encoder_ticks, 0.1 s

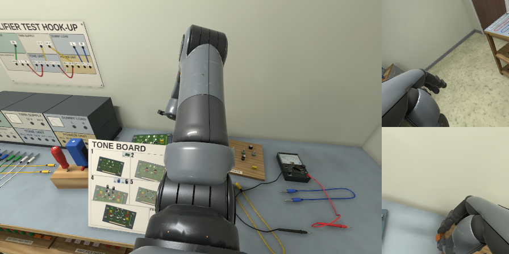R joints -3 127 -70 84 -80 35 -80, 160 -772 81, -2 -3 -100, -45 -89 4, 0, tips 16 36 123, 24 56 125, 6 44 63, -14 43 57. L joints 55 74 -21 121 72 -96 51, 556 242 384, 0 0 -100, -100 0 0, 96, tips 17 13 122, 29 -106 123, 6 -107 125, -18 -107 121. Torso joints 686. Base. Head -83 35. Camera 61 -87 608, 10 -81 -58, -99 -12 0
2017,3492,1252,3009,1139,2443,1139,0,16,36,123,24,56,125,6,44,63,-14,43,57,2674,2886,1804,3427,2867,956,2630,96,17,13,122,29,-106,123,6,-107,125,-18,-107,121,686,0,0,2048,1103,2451

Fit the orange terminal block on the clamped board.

2032,3429,1335,2936,1094,2510,1107,0,19,48,120,23,42,120,6,45,63,-13,42,56,2675,2886,1804,3427,2867,956,2630,96,17,13,122,29,-106,123,6,-107,125,-18,-107,121,686,0,0,2048,1104,2452
